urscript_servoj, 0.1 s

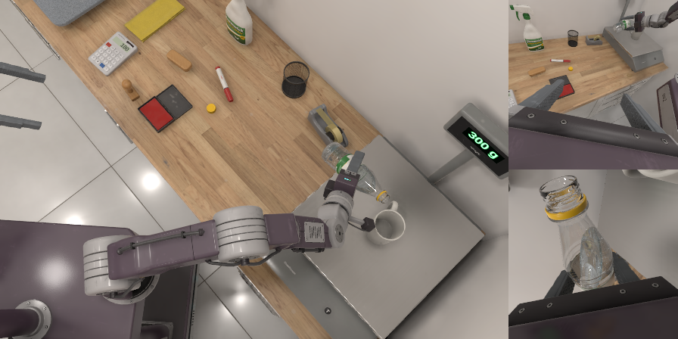R joints 77 59 83 100 44 123, 366 -719 213, 79 -37 -49, -52 3 -85, 61. L joints 12 17 110 57 72 58, 418 51 382, 11 -79 -61, -99 -15 2, 110. Torso joints 843. Camera 4 -474 1246, 31 2 -95, 6 -100 0
servoj([1.3434, 1.0254, 1.4479, 1.7467, 0.7649, 2.1452]) # right
rq_move(114) # right
servoj([0.2150, 0.2943, 1.9168, 0.9896, 1.2543, 1.0182]) # left
rq_move(0) # left
set_torso([0.843])

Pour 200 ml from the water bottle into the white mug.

servoj([1.3831, 1.0951, 1.3944, 1.7784, 0.8025, 2.1636]) # right
rq_move(138) # right
servoj([0.2170, 0.2950, 1.9169, 0.9891, 1.2551, 1.0164]) # left
